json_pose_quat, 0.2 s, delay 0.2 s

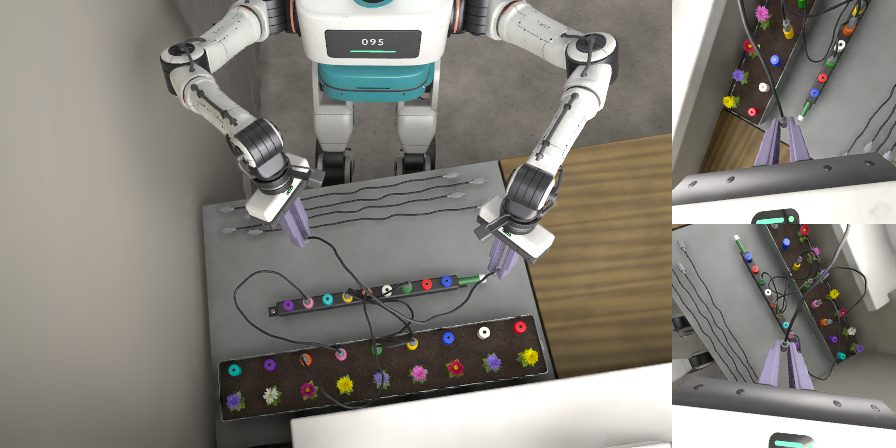R 589 -122 1071, 27 16 -95, 88 -44 18, 14. L 616 266 987, 27 0 -96, -68 -71 -18, 14. Base. Camera 919 28 2081, -33 -8 -94, -5 100 -6
{"right": {"position": [0.589, -0.122, 1.071], "rotation": [0.004, 0.835, 0.527, 0.161], "gripper": 0.014}, "left": {"position": [0.616, 0.266, 0.987], "rotation": [0.049, -0.916, 0.378, -0.125], "gripper": 0.014}, "base": [0.000, 0.000, 0.000]}

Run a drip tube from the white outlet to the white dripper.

{"right": {"position": [0.594, -0.056, 1.048], "rotation": [-0.076, 0.850, 0.450, 0.262], "gripper": 0.000}, "left": {"position": [0.640, 0.272, 0.994], "rotation": [-0.002, -0.924, 0.311, -0.224], "gripper": 0.000}}
